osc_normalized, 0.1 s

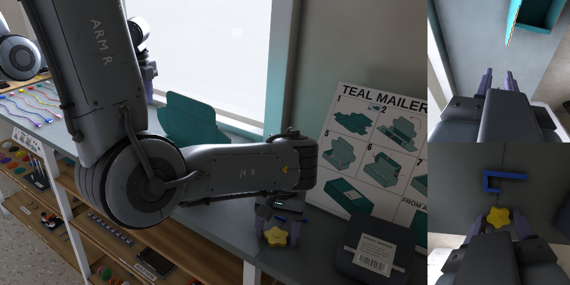R 333 -362 15, 0 0 -100, 34 -94 0, 63. L 451 181 140, 0 0 -100, -100 6 0, 30. Base. Camera -153 -593 565, 66 54 -52, 63 -78 -2

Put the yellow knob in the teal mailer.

[0.000, 0.000, 0.000, 0.000, 0.000, 0.000, -0.22, 0.000, 0.000, 0.000, 0.000, 0.000, 0.000, 0.36, 0.000, 0.000, 0.000]
